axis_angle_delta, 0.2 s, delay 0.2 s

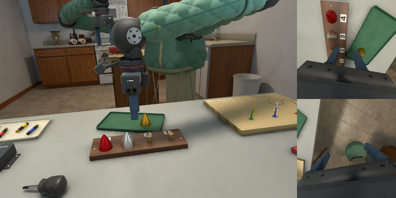R 634 97 1062, 0 0 -100, 0 -100 0, 110. L 838 530 886, 1 1 -100, -71 -70 -1, 45. Camera 1149 907 1102, -66 -67 -35, -70 71 -5

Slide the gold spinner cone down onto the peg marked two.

right position: 0.0 0.0 0.0; rotation: 0.56 -0.82 0.05 0.1
left position: -6.4 -3.2 -1.4; rotation: -0.42 0.91 0.01 0.4
